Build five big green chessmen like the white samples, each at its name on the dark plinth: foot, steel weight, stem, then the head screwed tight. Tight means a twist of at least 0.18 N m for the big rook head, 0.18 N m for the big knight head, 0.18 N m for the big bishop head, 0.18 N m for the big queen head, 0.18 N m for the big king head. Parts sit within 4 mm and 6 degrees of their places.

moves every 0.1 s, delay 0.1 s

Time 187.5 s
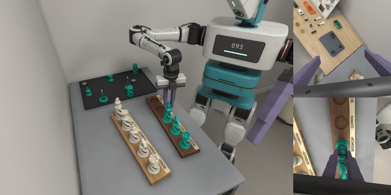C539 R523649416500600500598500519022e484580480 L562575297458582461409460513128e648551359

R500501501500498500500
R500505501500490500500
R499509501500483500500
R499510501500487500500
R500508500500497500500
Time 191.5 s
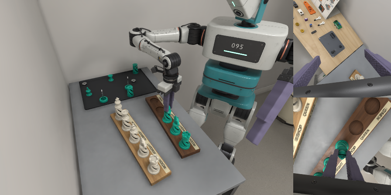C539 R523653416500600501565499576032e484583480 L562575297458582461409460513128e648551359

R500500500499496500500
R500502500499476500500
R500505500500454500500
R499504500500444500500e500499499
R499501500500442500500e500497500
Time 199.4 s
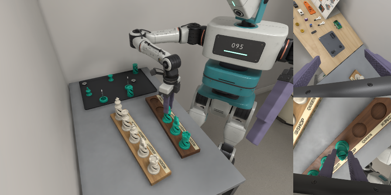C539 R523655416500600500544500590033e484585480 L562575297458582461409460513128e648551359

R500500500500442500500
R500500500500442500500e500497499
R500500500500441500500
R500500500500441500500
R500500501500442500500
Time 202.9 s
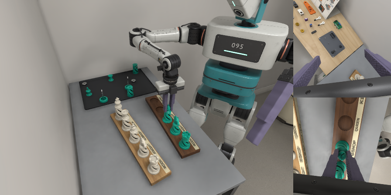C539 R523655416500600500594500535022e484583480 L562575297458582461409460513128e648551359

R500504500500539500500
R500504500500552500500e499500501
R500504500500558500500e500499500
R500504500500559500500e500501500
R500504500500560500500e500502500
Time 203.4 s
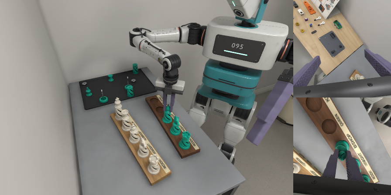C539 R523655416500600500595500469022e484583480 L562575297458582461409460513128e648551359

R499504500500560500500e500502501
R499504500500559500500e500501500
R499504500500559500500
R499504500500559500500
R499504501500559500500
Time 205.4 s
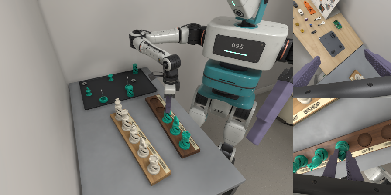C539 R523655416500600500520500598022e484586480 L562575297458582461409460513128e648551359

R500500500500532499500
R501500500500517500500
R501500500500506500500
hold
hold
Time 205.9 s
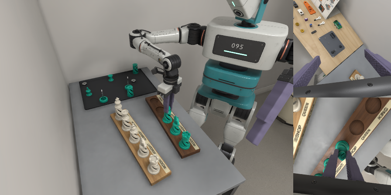C539 R523655416500600500566500575022e484586480 L562575297458582461409460513128e648551359

R500500500500500500514
R500500500500500500511
hold
hold
hold
hold
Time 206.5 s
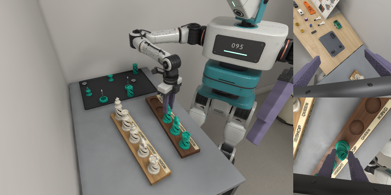C539 R523655416500600500566500575033e484586480 L562575297458582461409460513128e648551359

R500500500500496500500
R500500500500477500500
R500500500500457500500
R500500500500448500500
R500500500500446500500e500498500
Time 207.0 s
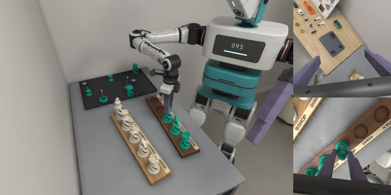C539 R523655416500600500537500593033e484586480 L562575297458582461409460513128e648551359

R500500500500446500500
R500500500500446500500
R500501500500446500500e500497499
R499500500500446500500
R500499500500445500500
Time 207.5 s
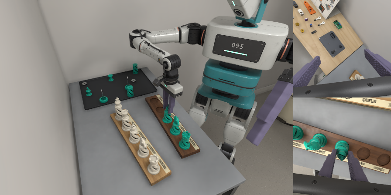C539 R523655416500600500448500585033e484585480 L562575297458582461409460513128e648551359

R500500501500446500500
R500500500500446500500
R500500500500446500500e500496499
R501500500500446500500
R500500500500450501500
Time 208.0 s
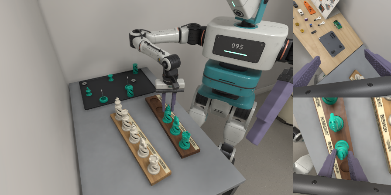C539 R523655416500600500400500498033e484585480 L562575297458582461409460513128e648551359

R500501500500469501500
R500500500500489500500
hold
hold
R500500500500500500467
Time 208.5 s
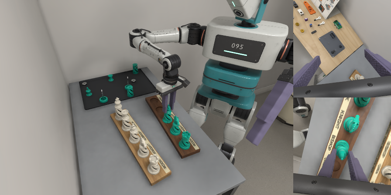C539 R523655416500600500418500443033e484585480 L562575297458582461409460513128e648551359

hold
hold
hold
hold
hold
R500501500500502500500
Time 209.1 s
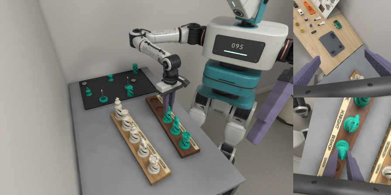C539 R523655416500600500418500443022e484585480 L562575297458582461409460513128e648551359

R500502500500512500500
R500504500500524500500
R500504500500537500500
R500504500500548499500e500502501
R500504500500552499500e500501501
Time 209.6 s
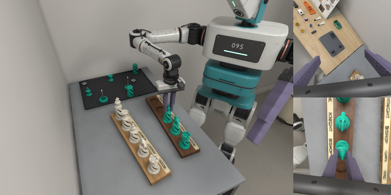C539 R523655416500600500402500483022e484585480 L562575297458582461409460513128e648551359

R499505500500553500500e500501500
R499505500500553500500e500501500
R499505500500553500500
R499505500500553500500
R499504500500551500500
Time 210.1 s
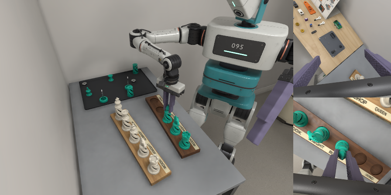C539 R523655416500600500432500573022e484585480 L562575297458582461409460513128e648551359

R499502500500543500500
R499501500500532499500
R499500500500517500500
R499500501500506500500
hold
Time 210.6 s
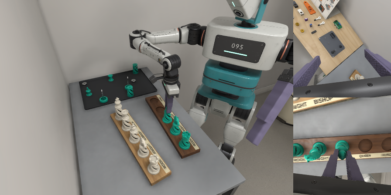C539 R523655416500600500483500599022e484586480 L562575297458582461409460513128e648551359

hold
hold
R500504500
R500507500e500499499
R500509500500503500500
R499510500500508500500
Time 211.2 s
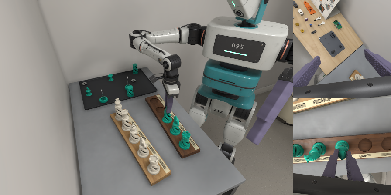C539 R523655416500600500484500599022e484586480 L562575297458582461409460513128e648551359

R499510500500518500500
R499510500500529499500
R499510500500534499500
R500510501499535499500
R500510501500534500500
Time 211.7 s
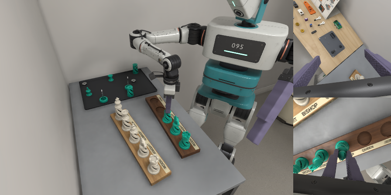C539 R523655416500600500521500598022e484586480 L562575297458582461409460513128e648551359

R500510501500530500500e500500500
R499510500500523500500e500502501
R499509501500516499500e500503502
R499507501500509500500
R499504501
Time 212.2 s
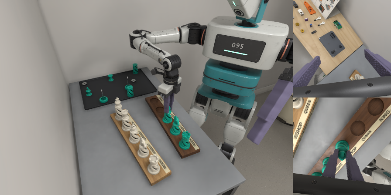C539 R523655416500600500563500578022e484586480 L562575297458582461409460513128e648551359

R499502501
R500501501
hold
hold
R500501500501500500514
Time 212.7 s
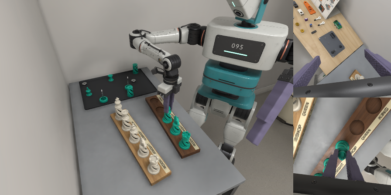C539 R523655416500600500565501576022e484586480 L562575297458582461409460513128e648551359

R500501500501500500511
hold
hold
hold
hold
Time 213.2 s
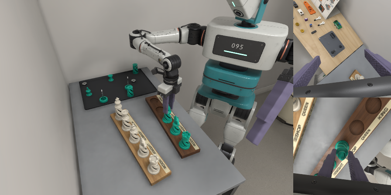C539 R523655416500600500565500576036e484586480 L562575297458582461409460513128e648551359

R498490501
R497473502
R488467506499499500500
R473475514500498500500
R462488520500497499500
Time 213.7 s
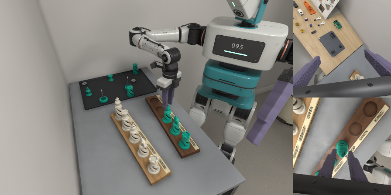C539 R522648417500600500565500576033e483583483 L562575297458582461409460513128e648551359

R456497522500497500500
R455502524501497500500
R455503524501496500500
R454502524500496501500
R454502524500497501500
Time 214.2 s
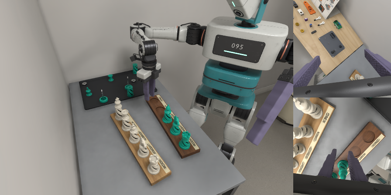C539 R497643429501600500560500580033e483583503 L562575297458582461409460513128e648551359

R454502523500497501500e506499523
R454502523501497501500e506498519
R454502523501497500500e505499515
R455503524500497500500e504500512
R455503524500496501500
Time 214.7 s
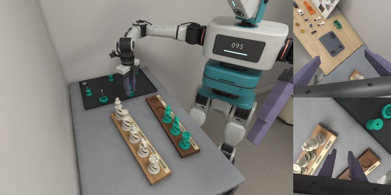C539 R471644442501600500555500584033e486583515 L562575297458582461409460513128e648551359

R454502524500496501500
R454502523500497501500
R454502523500497501500
R454502523500497501500
R455502523501497501500
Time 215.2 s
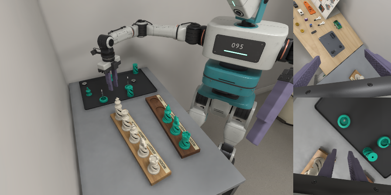C539 R445646455501600500549500587033e487583517 L562575297458582461409460513128e648551359

R461507519501497501500
R471516514500497501500
R483516508
R494508502
R499502499
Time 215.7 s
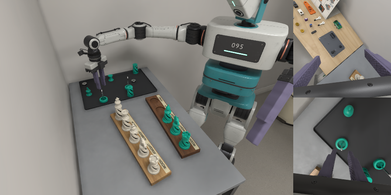C539 R427651464501600500545500589033e485585511 L562575297458582461409460513128e648551359

hold
hold
R499512500
R499524500
R500526500e500503500
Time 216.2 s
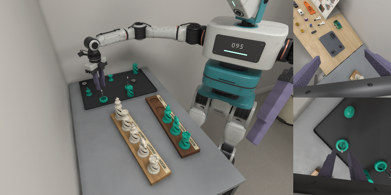C539 R427654464500600500545500589033e485585511 L562575297458582461409460513128e648551359

R500521500500500501500e500500501
R500511499e500501500
hold
hold
hold
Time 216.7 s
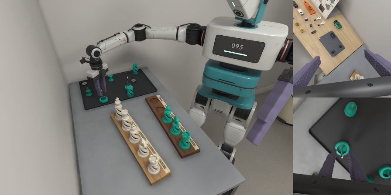C539 R427663464500600500545500589033e485587511 L562575297458582461409460513128e648551359

R500500500500500500467
hold
hold
hold
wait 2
R505494499500498500500
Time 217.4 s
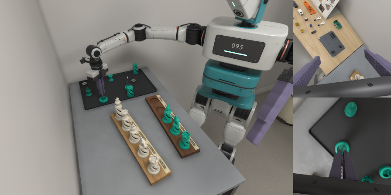C539 R427663464500600500545500589004e485587511 L562575297458582461409460513128e648551359

R513484496500496500500
R526480492500492500500
R540486487500486500500
R549492484500483499500
R552494483500482498500
